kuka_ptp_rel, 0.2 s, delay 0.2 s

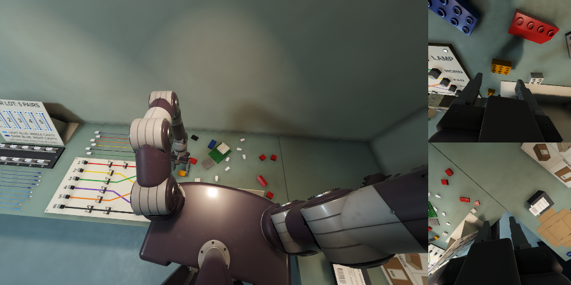R joints 61 -2 12 126 0 43 -31, 192 -426 404, 0 -1 -100, -49 -87 1, 42. L joints 14 56 38 86 -16 28 0, 273 270 64, -46 1 -89, -3 -100 0, 74. Torso joints 847. Base. Head 12 60. Camera 7 13 926, 49 10 -87, 21 -98 0

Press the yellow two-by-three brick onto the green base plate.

L: PTP_REL {A1 0.10, A2 3.30, A3 -0.07, A4 -2.64, A5 -0.38, A6 -0.54, A7 0.30}
L: GRIP(64.8)
